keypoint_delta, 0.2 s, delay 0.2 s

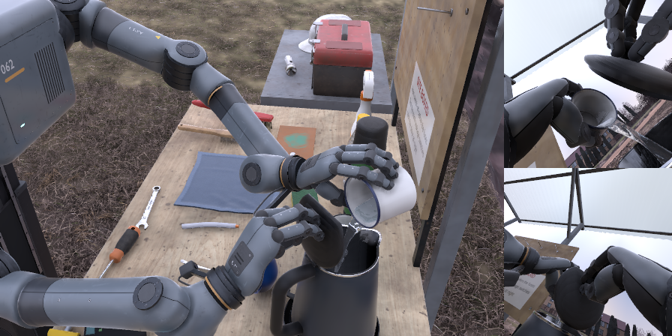R 76 472 534, 86 16 49, 15 -99 6, 5, tips 17 36 123, 24 54 124, 6 61 125, -13 50 121. L 196 463 600, 88 27 -39, -16 94 30, 74, tips 16 -3 123, 28 -93 125, 6 -95 124, -17 -92 121. Camera 761, 0 56 83, 100 1 0

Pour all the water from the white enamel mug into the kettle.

R500502499502491501499501501t499528487i498480490m500478486r500500500 L487511492526452509493485501t504456492i498523500m500513499r500505500
